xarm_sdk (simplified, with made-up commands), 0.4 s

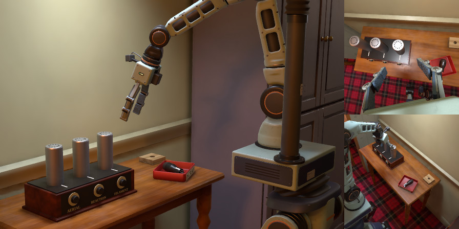R 468 225 294, 35 13 -93, 37 -93 1, 100. Base. Camera -781 1515 666, 62 -75 -21, -77 -64 1
arm.set_servo_cartesian([467.8, 225.5, 294.2, 179.5, -21.7, 21.9])
arm.set_gripper_position(614)
base.move(0.0, 0.0, 0.0)

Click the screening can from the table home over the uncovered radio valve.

finish()
